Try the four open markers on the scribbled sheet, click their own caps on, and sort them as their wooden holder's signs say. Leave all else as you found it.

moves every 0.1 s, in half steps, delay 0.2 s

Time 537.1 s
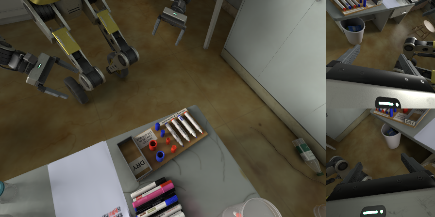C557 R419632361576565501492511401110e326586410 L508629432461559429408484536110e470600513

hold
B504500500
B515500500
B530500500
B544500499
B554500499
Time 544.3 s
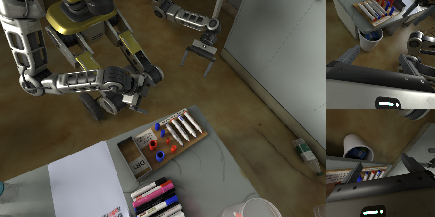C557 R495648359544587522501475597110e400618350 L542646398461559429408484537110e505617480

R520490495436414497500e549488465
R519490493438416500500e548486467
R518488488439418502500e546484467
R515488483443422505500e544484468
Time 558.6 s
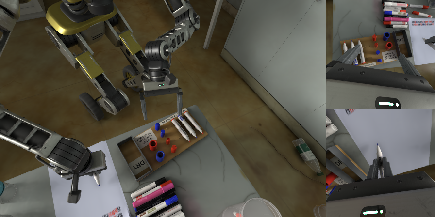C557 R451656284499600503405500470015e388582312 L507632327512578439402500480090e530603425

R500506500 L501562496500500500467
L502574492
R498504506 L505576483
R497502510 L504572476
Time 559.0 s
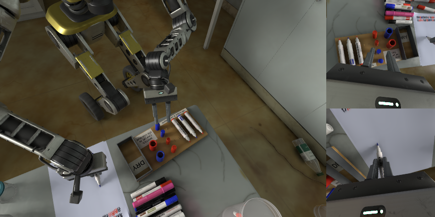C557 R450658284499600502405500470015e388582312 L507644326512578439402500480033e526606426

R494502515 L504552478
R494502515 L504532486500500500467
R494502513 L502514492
R496502514
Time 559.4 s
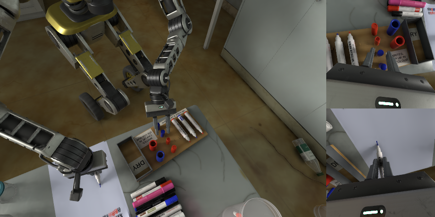C557 R450658286499600502405500470015e387581312 L508657321512578439402500480016e523607423

R496502514
R496502514
R496502514
R494502513
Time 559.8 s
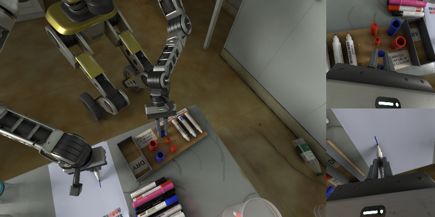C557 R449658289499600502405500470015e385581313 L508657321512578439402500480016e522607423

R494502513
R496502514 L502504499
R496502514 L502494499
R497502512 L502482499
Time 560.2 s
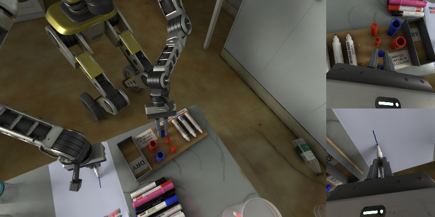C557 R448658292499600502405500470015e383580313 L508657321512578439402500480016e523607423

R498502508 L500462500
L500452500
L500456500
L500466500e502496499
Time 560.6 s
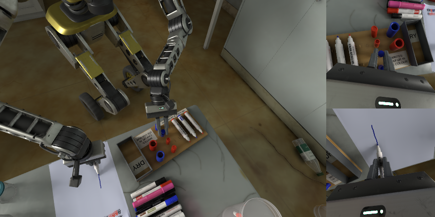C557 R447658294499600502405500470015e383580313 L508652321512578439402500480016e525606423

L500482500
hold
hold
hold
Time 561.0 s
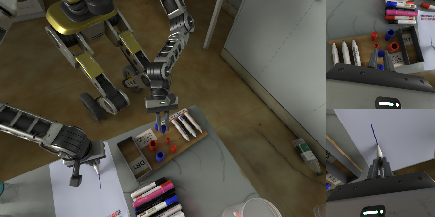C557 R447658294499600502405500470015e383580313 L508646321512578439402500480016e525605423

hold
R499488502497496495500 L501492502504496507500
R500472506493490488500 L505486505510494517500
R506456510489484480500 L509480506514494525500
R512452516485482477500 L510482509517492527500
R520456524484480475500 L510478509519492530500
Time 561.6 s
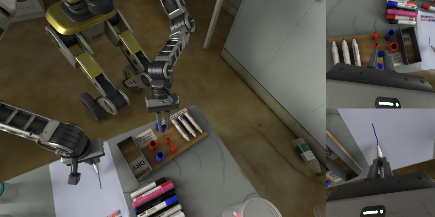C557 R447654295505600499406504466015e378576314 L509644321507582443403493477016e527603422

R529464533484480473500 L508478508519492530500
R535474538486480474500 L508476508517490529500
R542480544484480475500 L508476508517490529500
R546484545484480475500 L508476508519492530500
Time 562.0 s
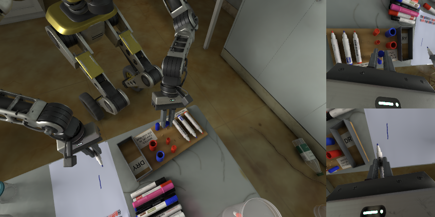C557 R452646300524596490414516451015e371569315 L511640323492588454408476470016e529600419

R545484547484480473500 L510476509519492530500
R545484547484478473500 L510474509517492529500
R545482547484478475500 L508474508517490529500
R545482547484480475500 L506474508517490529500
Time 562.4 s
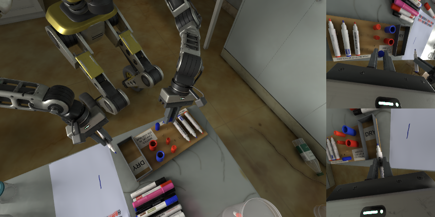C557 R462642310544588484427525437015e370570316 L513634325475590465417461459016e530596415

R545484549484480473500 L508474508518492532500
R545482549484480473500 L510474509518492532500
R545482549484480473500 L509472506517492529500
R545482549482480474500 L507472506517492529500
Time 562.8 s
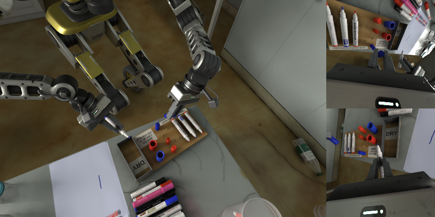C557 R471638320562576482443529423015e370575318 L514629327456586474431449449016e531592412

R544482551482480474500 L506470508517492529500
R542480551484480473500 L504474509517490529500
R543478549484478473500 L497478510517492527500
R551476543484480475500 L484490512511494520500
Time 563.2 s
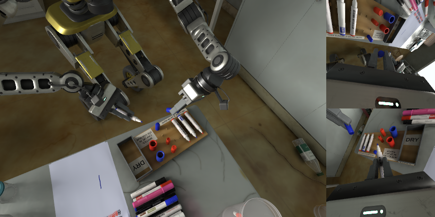C557 R481634331578561484460528413015e371584322 L516623329440578481446443438016e531588408

R557474534485484477500 L476500512506498508500
R549476517492490485500 L483504508501500502500
R535482501497494495500 L493502502
R519490497
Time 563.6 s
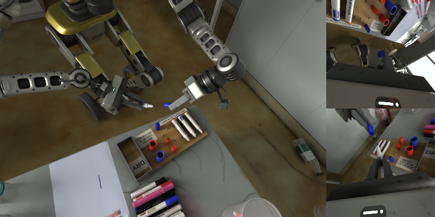C557 R492629339589545489477524406015e375592325 L513621331432571484455442432016e530590409

R507496498
hold
hold
hold
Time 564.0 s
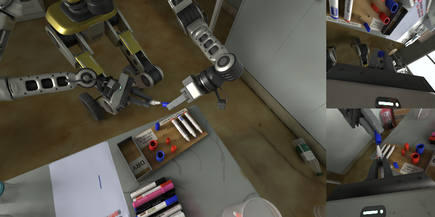C557 R495627339589544490478524405015e378592324 L512621331431571484455442432016e530590409

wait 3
R505498497
R510498494
R515496492500502500500
R515496492
R512494493
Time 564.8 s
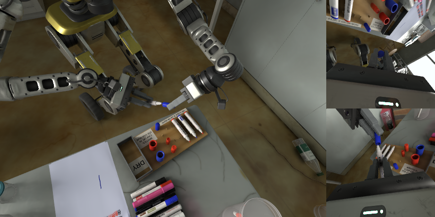C557 R497627338589544490478524405015e379592323 L512621331432571484455442432016e530590409

R512494495
R511498497501500502500
R509502498503500505500e512502495
R505496497505500514500e519492482
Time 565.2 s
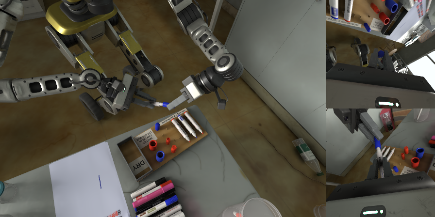C557 R500626337589545490477524406015e382593322 L512621331432571484455442432016e530590409

R503492497507500520500
R501494498506500516500
R500498500502500507500
hold
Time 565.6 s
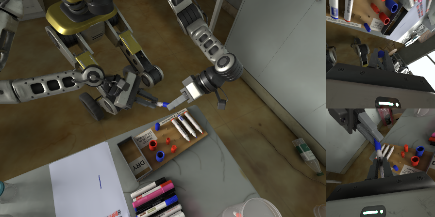C557 R500625336584554492475525406015e386590318 L512621331431571484455442432016e530590409

hold
R514496495
R527490491501500502500
R533488486
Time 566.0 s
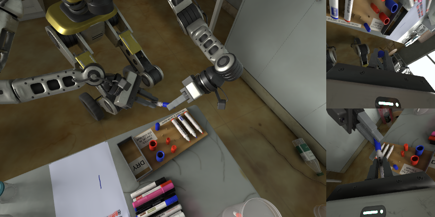C557 R501624336583554492475525406015e387590318 L512621331432571484455442432016e530590409

R535484485
R531486486
R522488489
R508494494497502495500
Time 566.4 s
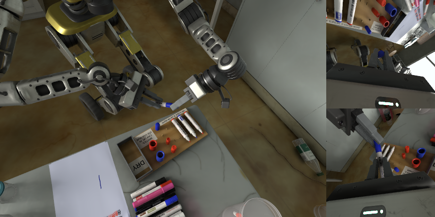C557 R505623335582558494475526407015e392590315 L515620330433572482455442432016e531589409

R494500498
R485504502
R482506505
R486504505
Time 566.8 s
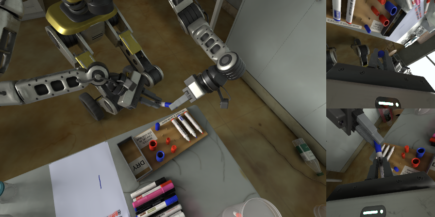C557 R502624336582556493475525407015e389590316 L513621331432571483455442432016e530590409

hold
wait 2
R500500500
R502500499500500500520
hold
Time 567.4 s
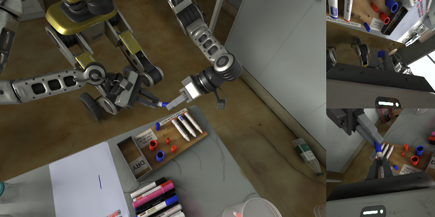C557 R501624336582556492474525407015e388590317 L512621331432571484455442432016e530590409

hold
hold
R498498501
R489492501
R477486500
